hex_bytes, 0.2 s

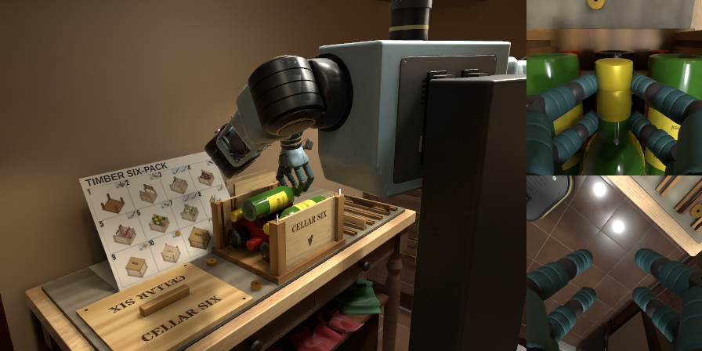R 441 290 1145, 0 100 0, 7 0 100, 32, tips 18 -24 131, 19 24 131, -19 24 131, -19 -24 131. L 88 354 1098, 11 99 11, 71 0 -70, 20, tips 19 18 130, 19 -19 130, -19 -18 131, -19 18 131. Base. Camera 533, -1 27 96, 100 3 0

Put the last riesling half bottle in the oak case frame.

800800800800800800B558008008008008008008008008008008008007DC8018DC8027F17FFF32800800800800800800800800800800800800800800800
